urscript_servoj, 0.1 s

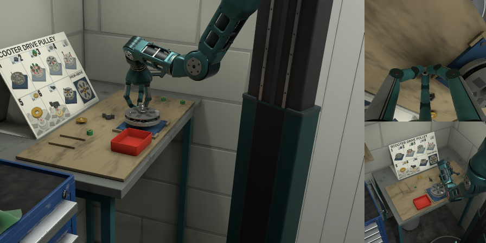R joints 78 20 78 -35 -80 -117, 112 -449 43, 1 1 -100, 77 63 1, 8, tips 0 -13 152, 11 6 151, -11 6 152. Torso joints 845. Base. Camera 1057 730 594, -66 -66 -37, -72 69 6
servoj([1.3634, 0.3516, 1.3651, -0.6115, -1.3944, -2.0418])
rq_move(241)
set_thumb([0.000, -0.013, 0.152])
set_index([0.011, 0.006, 0.151])
set_middle([-0.011, 0.006, 0.152])
set_torso([0.845])
set_base([0.000, 0.000, 0.0000])

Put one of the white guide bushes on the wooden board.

servoj([1.3613, 0.3464, 1.3200, -0.6236, -1.3496, -2.0085])
rq_move(255)
set_thumb([0.000, -0.004, 0.148])
set_index([0.001, -0.002, 0.145])
set_middle([0.001, -0.002, 0.145])
set_base([0.000, 0.000, -0.0002])
